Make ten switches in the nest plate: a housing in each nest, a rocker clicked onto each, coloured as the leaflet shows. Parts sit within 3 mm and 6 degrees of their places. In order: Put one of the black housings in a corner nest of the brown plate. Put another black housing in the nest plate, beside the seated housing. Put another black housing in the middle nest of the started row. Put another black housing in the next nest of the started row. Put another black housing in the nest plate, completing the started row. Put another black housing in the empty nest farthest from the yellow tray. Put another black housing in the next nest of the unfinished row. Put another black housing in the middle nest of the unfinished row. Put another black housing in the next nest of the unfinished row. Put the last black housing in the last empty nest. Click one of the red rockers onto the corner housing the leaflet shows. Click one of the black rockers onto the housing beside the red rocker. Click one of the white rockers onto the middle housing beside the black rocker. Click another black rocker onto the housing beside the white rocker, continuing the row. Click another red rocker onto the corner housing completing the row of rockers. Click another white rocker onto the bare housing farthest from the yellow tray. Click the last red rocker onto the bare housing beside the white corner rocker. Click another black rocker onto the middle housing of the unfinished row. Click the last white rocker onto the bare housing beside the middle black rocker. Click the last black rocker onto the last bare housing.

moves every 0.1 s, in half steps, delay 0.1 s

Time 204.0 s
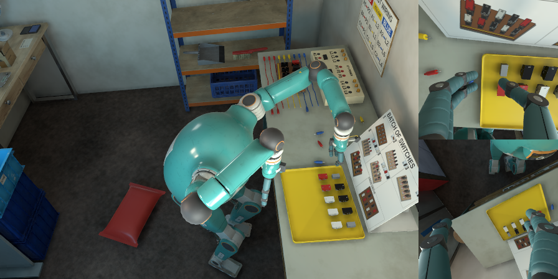C547 R521757424500600500545500589126t500425646i512574647m488574647e462723387 L603819493500600500500500400036t500527645i512474646m488474646e592754566

B503483458
B502490474
B501496490
hold
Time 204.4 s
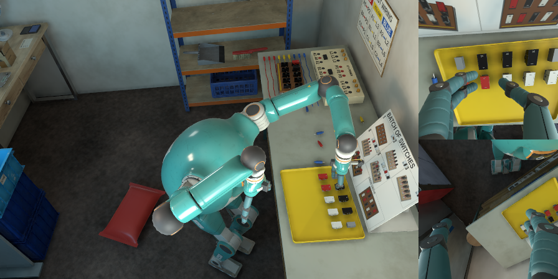C547 R508757411501600500556500583126t500425646i512574647m488574647e445723381 L598818468500600501487501401036t500527645i512474646m488474646e597754543

hold
hold
hold
hold
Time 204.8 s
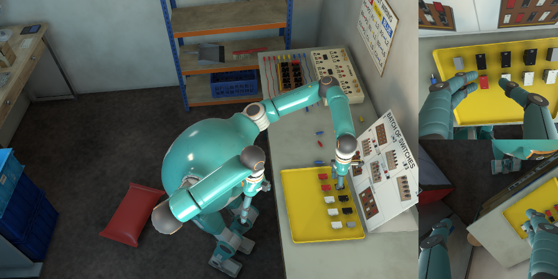C547 R508756411500600500556500583126t500425646i512574647m488574647e444723381 L598819468500600500487500401036t500527645i512474646m488474646e597754543

hold
L500500500
L498500492
L496500479500498500500
L491500453500496500500
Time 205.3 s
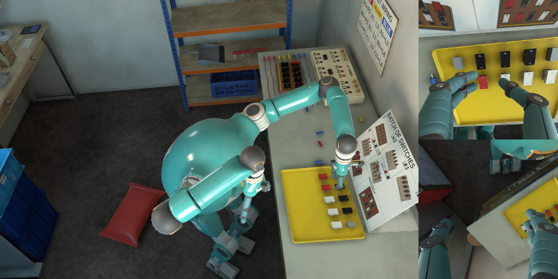C547 R508756411500600500556500583126t500425646i512574647m488574647e444723381 L598819468500600500487500401036t500527645i512474646m488474646e597754542

L486500424500494500500
L481500397500490500500
L478500383500488500500
L476502379500490500500e483502379
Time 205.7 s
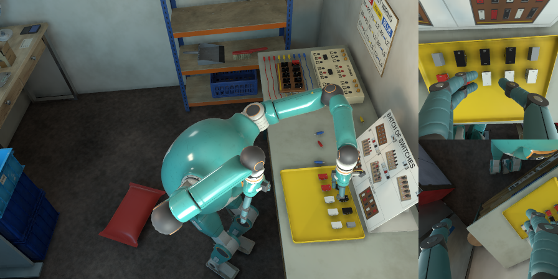C547 R508756411500600500556500583126t500425646i512574647m488574647e444723381 L595818449500600500493500400036t500527645i512474646m488474646e598755520

L478504388499490498500e476504391
L483512414499492498500e478510417
L490520445e484512447
L497530472497498499500
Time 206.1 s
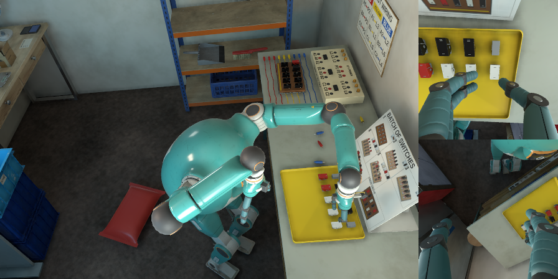C547 R508757411500600500556500583126t500425646i512574647m488574647e444723381 L591820429500600501499501400036t500527645i512474646m488474646e594756503

L500534491
L500528500
L500516500
L500506500
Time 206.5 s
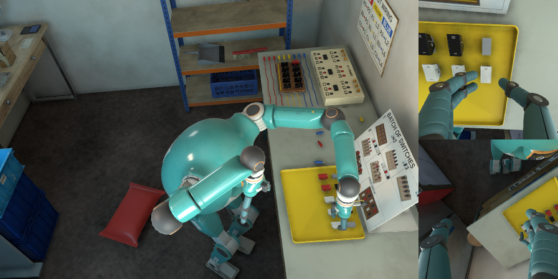C547 R508757411500600500556500583126t500425646i512574647m488574647e444723381 L590826426500600500500500400036t500527645i512474646m488474646e593759500

hold
hold
hold
hold
L500504504
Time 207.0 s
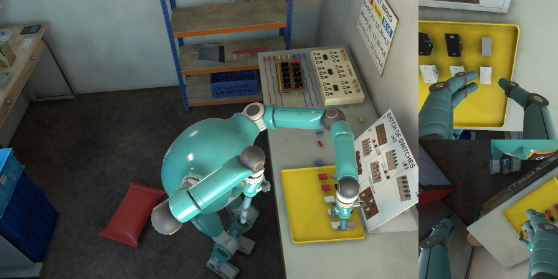C547 R508756411500600500556500583126t500425646i512574647m488574647e444723381 L590827426500600500499500400036t500527645i512474646m488474646e594760500

L501512506500498500500
L501520506
L500522504503498501500
L499520503
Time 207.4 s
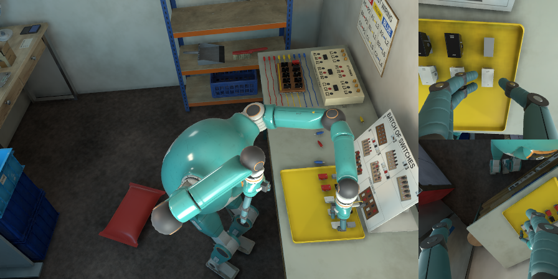C547 R508756411500600500556500583126t500425646i512574647m488574647e444723381 L591830427500600500500500400036t500527645i512474646m488474646e594761501

L500518500500500500500t500497500i500504500m500503500
L500514500t500496500i500505500m500504500
L500510500
L500506500t500496500i500505500m500504500
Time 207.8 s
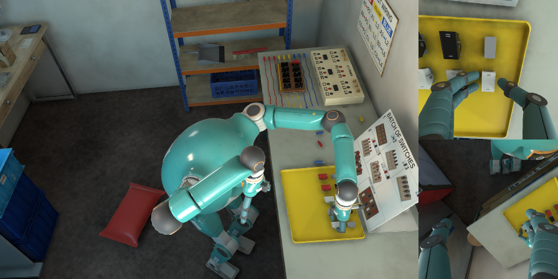C547 R508756411500600500556500583126t500425646i512574647m488574647e444723381 L591833427500600500501500400030t500524645i512477646m488476646e594763500

Lt500496500i500504500m500504500
Lm500504500
Lt500501500i500500501m500499500
L500498500t500492497i500507498m500506498
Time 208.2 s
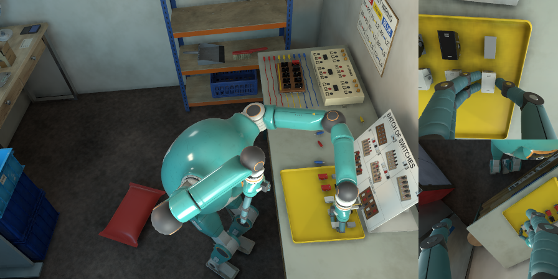C547 R508756411500600500556500583126t500425646i512574647m488574647e444723381 L591834427500600500501500400023t500520645i512481646m488480646e594763500

L500492500t500482493i500515495m500513496
L500482500t500475489i500520492m500519493
L500470500t500479491i500518493m500517494
L500460500t500481492i500517494m500516495
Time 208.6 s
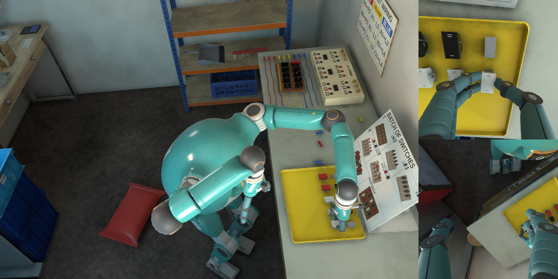C547 R508756411500600500556500583126t500425646i512574647m488574647e444723381 L591831427500600500501500400017t500517644i512483646m488482645e594762501

L500454500t500484493i500515494m500514495
L500456500t500485494i500513495m500512496
L500466500t500487495i500512495m500511496
L499476498t500488496i500511496m500510497
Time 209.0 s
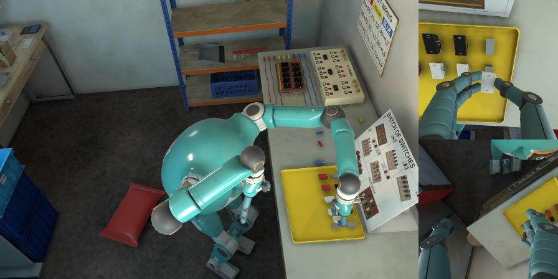C547 R508756411500600500556500583126t500425646i512574647m488574647e444723381 L591822427500600500501500400018t500517644i512483646m488482646e594758501

Lt500489496i500510496m500509497
Lt500490496i500509497m500508497
Li500508497
Lt500491497m500507498
B500500501
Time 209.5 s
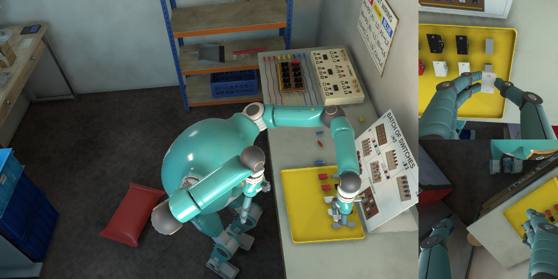C547 R508756411500600500556500583126t500425646i512574647m488574647e444723381 L590820427500600500501500400018t500518645i512483646m488482646e593757501

B499503509
Li500507498 B497507523
B494512540
B492517553
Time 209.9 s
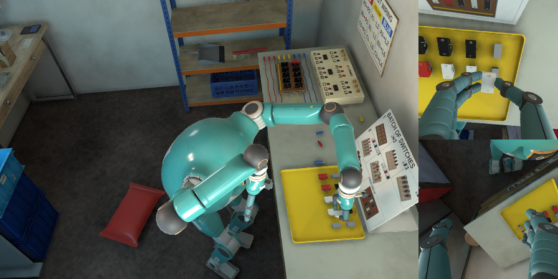C547 R512757414501600500553500585126t500425646i512574647m488574647e448723382 L594820434500600501505501400019t500518645i512483646m488482646e593757506

B490520563
Lt500492497m500506498 B489521569
Li500507498 B489521570
B490520567
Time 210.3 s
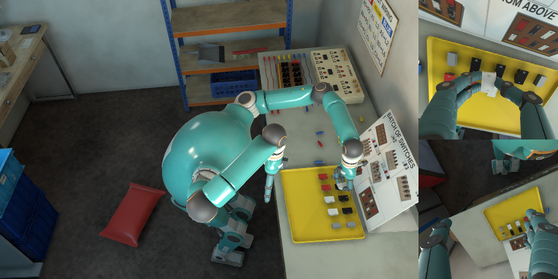C547 R528756434500600500535500594126t500425646i512574647m488574647e469723389 L604820469500600500524500403019t500518645i512483646m488482646e590757537

B491517559
B493514547
B495510532
B498505516
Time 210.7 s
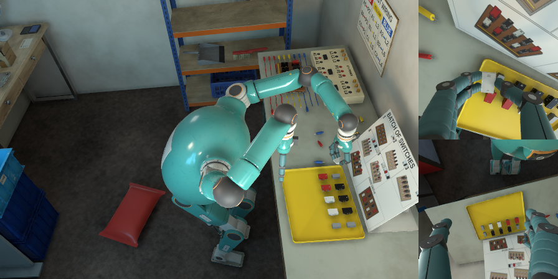C547 R537756452500600500520500598126t500425646i512574647m488574647e489723399 L607820499500600500540500408019t500518645i512483646m488482646e582757567

hold
L501500497
hold
hold
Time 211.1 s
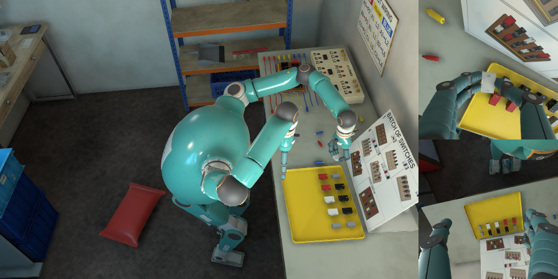C547 R538757453500600500518500598126t500425646i512574647m488574647e492723401 L607820502500600500541500409019t500518645i512483646m488482646e580757571

hold
hold
hold
L499500507t500490496i500508497m500508497
L498500519502502499500t500480491i500516494m500515494
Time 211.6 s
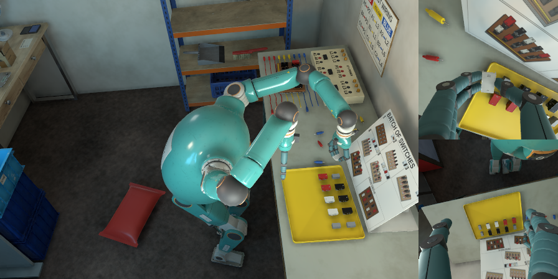C547 R538756454501600500518500598126t500425646i512574647m488574647e492723401 L607820502500600500541500409019t500518645i512483646m488482646e580757571

L495500547503504501500t500472485i500523490m500522491
L492500576504506500500
L489500602504508500500t500472485i500523489m500523490
L489500618507510501500
